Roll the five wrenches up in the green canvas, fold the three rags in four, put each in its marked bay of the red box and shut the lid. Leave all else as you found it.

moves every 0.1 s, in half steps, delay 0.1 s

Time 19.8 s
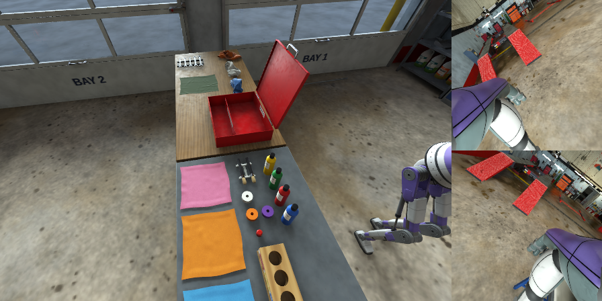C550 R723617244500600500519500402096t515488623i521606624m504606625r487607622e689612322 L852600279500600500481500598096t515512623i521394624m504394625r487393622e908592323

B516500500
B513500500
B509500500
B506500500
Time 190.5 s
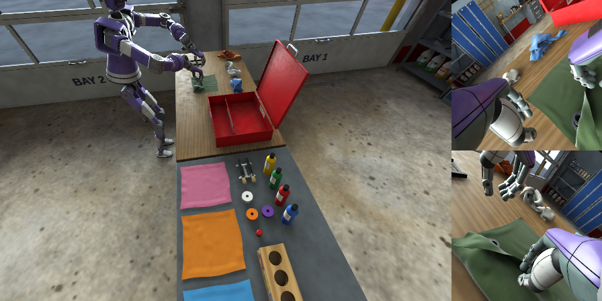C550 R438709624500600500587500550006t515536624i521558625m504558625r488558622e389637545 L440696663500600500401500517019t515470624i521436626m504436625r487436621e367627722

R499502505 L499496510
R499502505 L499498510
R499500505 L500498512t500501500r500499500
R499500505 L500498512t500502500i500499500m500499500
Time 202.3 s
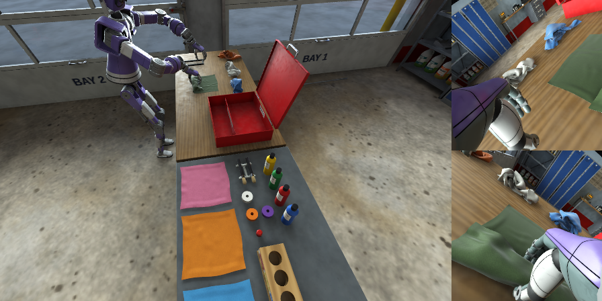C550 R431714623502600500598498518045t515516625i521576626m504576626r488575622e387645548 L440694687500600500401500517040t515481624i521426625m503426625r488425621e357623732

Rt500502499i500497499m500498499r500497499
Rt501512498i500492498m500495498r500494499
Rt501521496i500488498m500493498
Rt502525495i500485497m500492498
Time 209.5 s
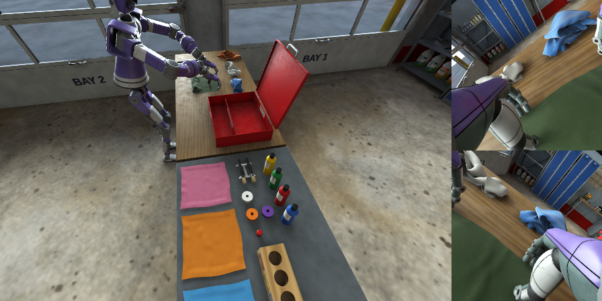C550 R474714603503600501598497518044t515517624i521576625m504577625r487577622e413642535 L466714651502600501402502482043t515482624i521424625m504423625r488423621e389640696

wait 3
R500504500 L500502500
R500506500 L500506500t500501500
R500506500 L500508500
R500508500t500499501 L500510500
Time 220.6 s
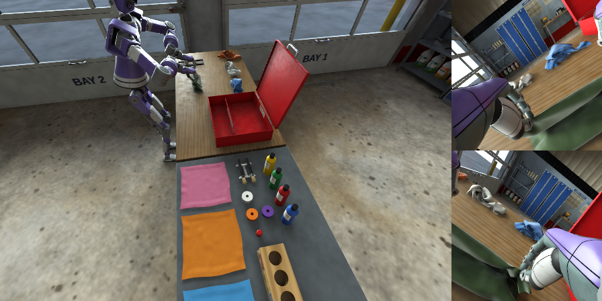C550 R434695596525597504595475517000t515543623i521556625m503553624r488551622e402642515 L426695644526597505405526483000t516455622i522443624m504445624r488447621e374641711

R475518497501500490500 L474518495502500492500e491520496
R485512498 L482512497500500496500e493514497
R493504500
L500502500500500500500
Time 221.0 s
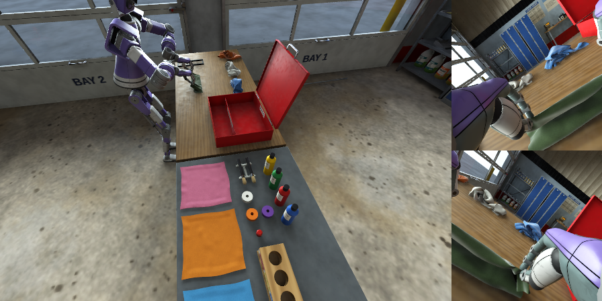C550 R429698596531595505594469517000t515543623i521556625m503553624r488551622e399646515 L421699643531595506406531483000t516455622i522443624m504445624r488447621e373644710

hold
hold
hold
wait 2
R497504499501500497500 L497504499501500497500
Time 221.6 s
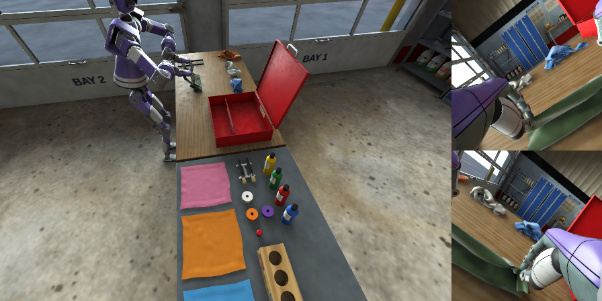C550 R429699596531595505594469517000t515543623i521556625m503553624r488551622e399646515 L421699643531595506407531483000t516455622i522443624m504445624r488447621e373644710

R495508499501500495500 L493506500
R492510498 L490508499500500496500
R492508498501500495500 L492508498501500495500
R492508498 L492508498501500495500
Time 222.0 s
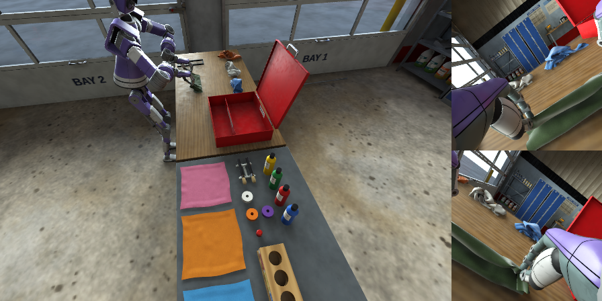C550 R428700595533594506593466516000t515543623i521556625m503553624r488551622e398647515 L419700643534594506407534483000t516455622i522443624m504445624r488447621e372646710

R491508496501500495500 L492508498501500495500
R489508497 L490508499501500495500
R490508499500500496500 L492508498500500496500
R493508500501498495500e498502501 L492508498500500496500
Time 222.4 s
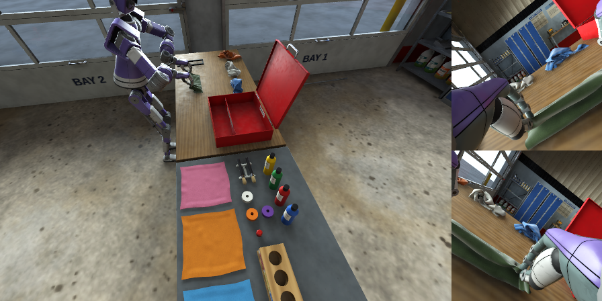C550 R426702595536593506591463516000t515543623i521556625m503553624r488551622e397649514 L418702643537593507409538484000t516455622i522443624m504445624r488447621e371648709

R492510498501498495500 L492508498501500495500
R492508498501500495500 L490508499501500495500
R490508499 L490508499
R490508499500500496500 L493508500500500496500
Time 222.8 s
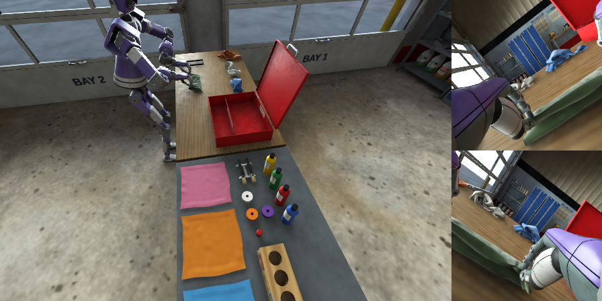C550 R424703595541591507590459516000t515544623i521556625m503553624r488551622e396650515 L416703642541591507410541484000t516454621i522443624m504445624r488447621e370650708

R492510498501500495500 L492508498501500495500
R493510497501500495500 L492508498501500495500
R492510495501500495500 L492510498501500495500
R492508498501500495500 L493510500501500495500
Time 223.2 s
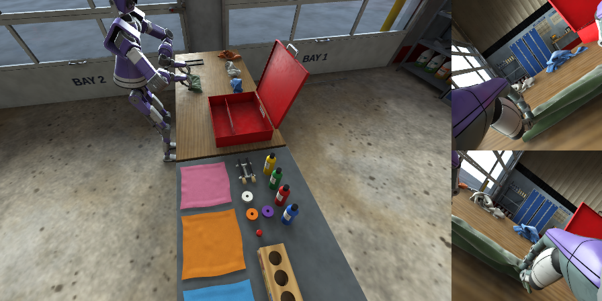C550 R423705594544589508588455516000t515544623i521556625m503553624r488551622e394652515 L414705642544589508412545484000t516454621i522443624m504445624r488447621e369652707

R493510500501500495500 L493510500501500495500
R493510500500500496500 L493510500500500496500
R492510498500500496500 L492510498500500496500e501506495
R493508500501500495500 L492510498501500495500
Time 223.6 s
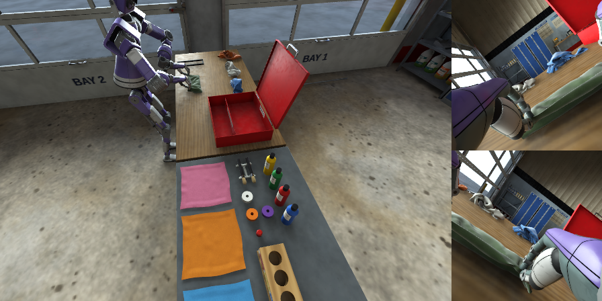C550 R421707594547588508586452516000t515544623i521556625m503553624r488551622e393654515 L413707642548588508414548484000t516454621i522443624m504445624r488447621e367655706

R493510500501500495500 L495508499501500495500
R492510498501500495500 L493510500501500495500
R492510498501500495500 L492510498
R493510500 L492508498500500496500
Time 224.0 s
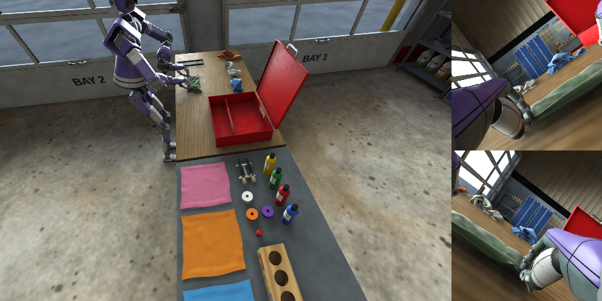C550 R420709593551585509584448515000t515544623i521556625m503553624r488551622e391656516 L411709642551585509416552485000t516454621i522443624m504445624r488447621e367656705

R493510500501500497500 L493510500501500495500
R492508498501500495500 L495510499
R492508498 L495508499501500497500e487512498
R493510500500500496500 L493508500500500496500e481514500
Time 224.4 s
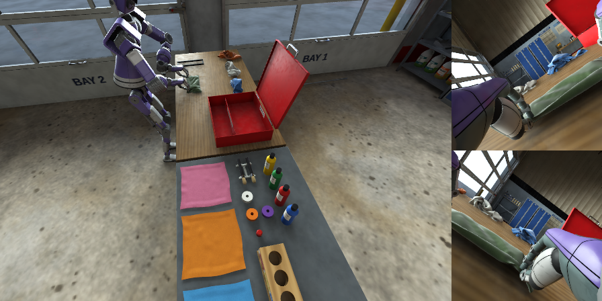C550 R418711593554584510582445515000t515544623i521556625m503553624r488551622e390658516 L410711641554584510417555485000t516454621i522443624m504445624r488447621e366658704

R495510499500500496500 L493510500500500496500e483514499
L496506500501500497500e489508497
Lm501504498
R498500501 L500500500
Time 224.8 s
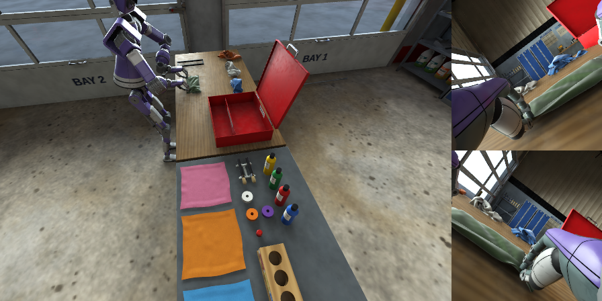C550 R418713593556582510581443515000t515544623i521556625m503553624r488551622e389659517 L409713641556582510419557486000t516454621i522443624m504445624r488447621e363661704

hold
R500500500
hold
Rt502519492m501496498 Lt502485493i498512496
Rt501511496i500490497m501498499r500502500 Lt501493497i499508498m500501500r500498500
R500498500t500497500i500499499m500504500r500507500 L500498500t500506502i499501500m500497501r500494500
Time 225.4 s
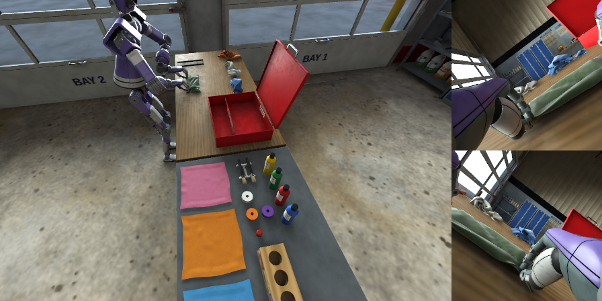C550 R417713593556583510581444515000t515544623i521557625m504553624r488551622e389659517 L409713641556582510419557486000t515454622i521443625m504445624r488446621e363661704

Rt499491502i500502500m500506501r500508500 Lt500512503i500497501m500495502r500493500
R500498500t499490502i500503500r500507500 L498498501t500514502i500495500m500494501r500494500
R500498500t500490501i500506500m500505501r500506500 Lm500495500r500496500
R500496500i500504500 L499498498t500504500i500497500
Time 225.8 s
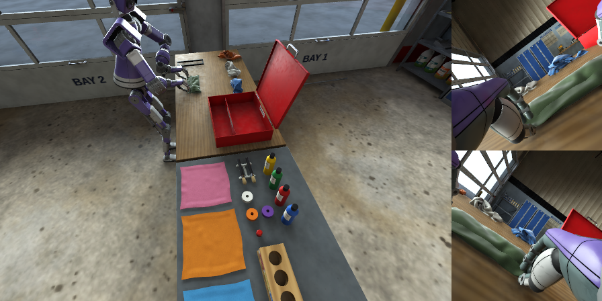C550 R417712593556583510581444515009t515535625i521559625m504559625r488559622e389659517 L409712641556582510419557486012t515467624i521439625m504440625r488439621e363661704

Rt500495500i500505500m500505500r500505500 Lt500503500i500497500m500497500r500497500
R497496499501500502500m500503500r500503500 L497496499499500503500t500503500i500497500m500497500r500496500
R492492498500500507500i500503500m500503500r500503500e506492499 L493492500498500508500
R490490499497500511500t500498500i500502500m500503500r500502500 L490488499497500511500t500502500i500498500m500498500r500497500
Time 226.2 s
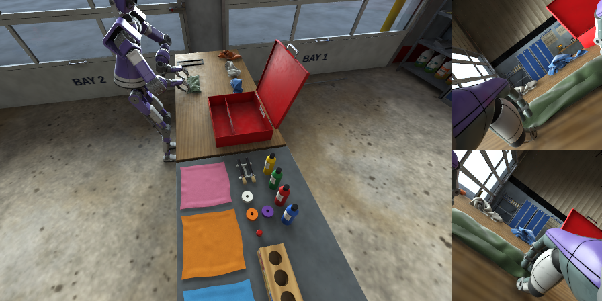C550 R417712593554583510582445515020t515529625i521564625m504564625r488565622e389659516 L408712641554583510418555485020t515471624i521436625m504436625r488435621e363661704

R489488497498500513500t500498500m500502500r500502500 L489488497498500513500r500499500
R489488497498500513500t500497500i500502500m500502500r500502500 L489488497498500513500t500502500i500498500m500498500r500498500
R489488497498500513500t500498500 L490486499498500513500
R495482499498500515500t500496500i500504500m500504500r500504500 L494482501498500515500t500504500i500496500m500496500r500496500
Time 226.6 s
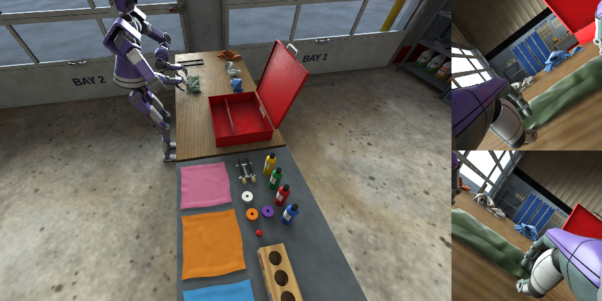C550 R414709592546588509587453516025t515527624i521567625m504567625r488567622e390657515 L406709641546588508413547484024t515473624i521434625m504434625r488433621e363659706

R507470500495500522500 L504470507496500521500
R518458499493500527500t500497500i500503500m500503500r500503500 L514460512495500526500t500505500i500495500m500495500r500496500
R521454499496500528500t500496500i500504500m500504500r500504500 L520456514496500528500t500504500i500496500m500496500r500496500e520452525
R521454499496500528500 L519454512496500528500t500505500i500496500m500496500r500496500e522450522
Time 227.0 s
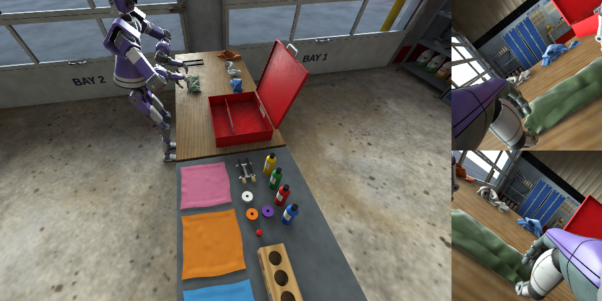C550 R415702592530595505594469517032t515523624i521570625m504571625r487571622e393651513 L406702642530595505406531483033t515477624i521429625m504429625r488428621e364654710

R521456499494500529500t500495500i500505500m500505500r500505500 L517454513494500529500t500505500i500496500m500496500r500496500e520450521
R521456499495500531500i500503500m500503500r500503500 L515456514495500531500i500496500m500496500r500496500e517450520
R519456500495500531500t500494500i500505500m500505500r500505500 L517456513495500531500t500505500i500495500m500495500r500495500
R517460501496500524500i500504500r500504500 L513460511497500525500
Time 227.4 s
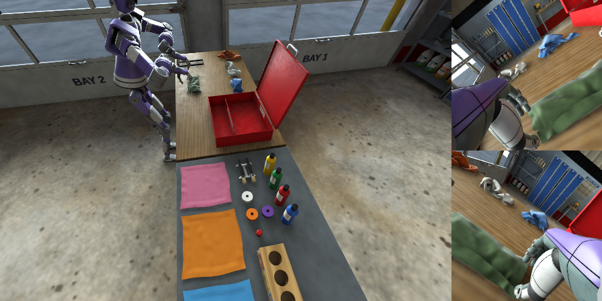C550 R419693592509600502598491518042t514518624i521576625m504576625r487576622e398642511 L409693645509600502402509482044t515483624i521424625m504424625r488423621e368643714

R509480499498500513500 L506480506
L501496502499500503500
R500500500 L500500500
hold
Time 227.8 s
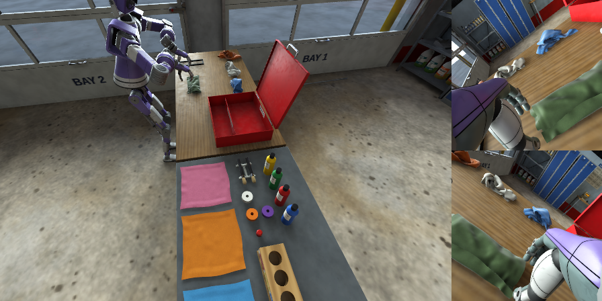C550 R420689592500600501598500518049t514515624i521579625m504579625r487580622e401637511 L410689646500600500402500483050t515486624i521421625m504421625r488420621e369638716

R504504507t501498500i500502500m500502500r500502500 L500502507
R512510528498500501500e523506530 L496504521
R518516545t500497500i500503500m500503500r500503500e532514549 L495504534
R521518550t500498500e528518551 L493504539
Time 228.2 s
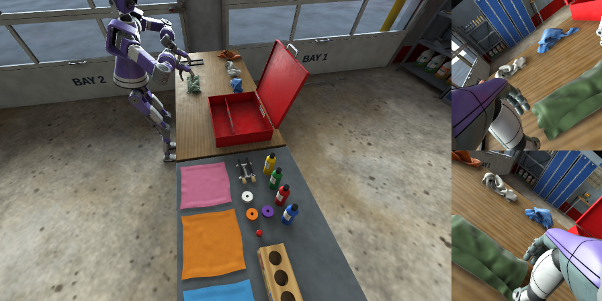C550 R422690596500600500598500518053t515513624i521581625m504581625r487581622e403638514 L410689649500600500402500483050t515486624i521421625m504421625r488420621e367637718

R521520550t500497500i500503500m500503500r500503500 L493506539
R522518548500502500500 L494504536
R521518550t500497500i500503500m500503500r500503500 L494504536
R521518550500500500500 L493504539
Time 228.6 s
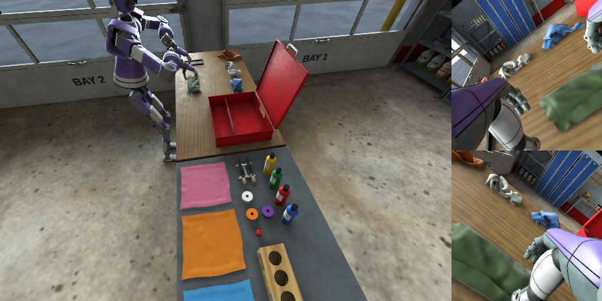C550 R427694607500600500599501517059t515510625i521584625m504584625r487584622e409642526 L409690657500600500402500483050t515486624i521421625m504421625r488420621e358633723

R523518549t500497500i500503500m500503500r500503500 L493506539
R522518548500500500500e515508547 L494504536
R519518542t500498500i500502500m500502500r500502500e511506542 L495504531
R512520528e505508527 L498502520
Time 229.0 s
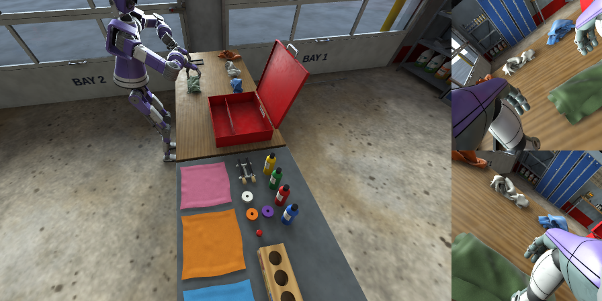C550 R431698618499600499598501517065t515507625i521587625m504587625r487588622e412645537 L407691666500600500402501483050t515486624i521421625m504421625r488420621e349629728

R504524514t500499500 L498502508
R502524508t500499500 L499500503
R503520510t500499500i500501500m500501500r500501500 L499500503
R503520510 L500500504
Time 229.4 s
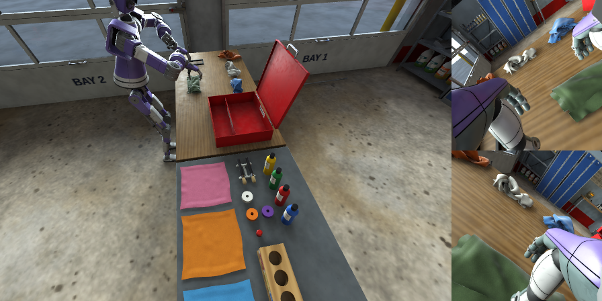C550 R433703621499600499598501517066t515506625i521588625m504588625r487588622e412647541 L407691668500600500402500483050t515486624i521421625m504421625r488420621e346628729

R502520508
L498500501
R501502502
hold
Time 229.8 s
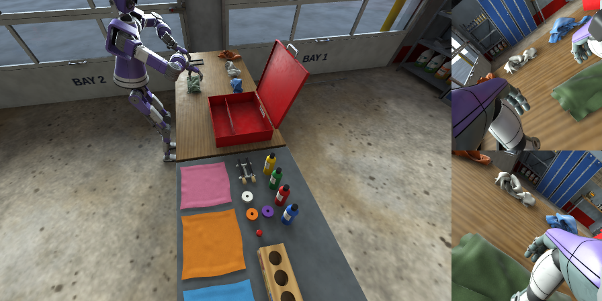C550 R433707623499600499598501517068t515506625i521588625m504588625r487589622e412649543 L407691668500600500402500482050t515486624i521421625m504421625r488420621e346628729

hold
R500502500
R500506500
R500510500
R500510500
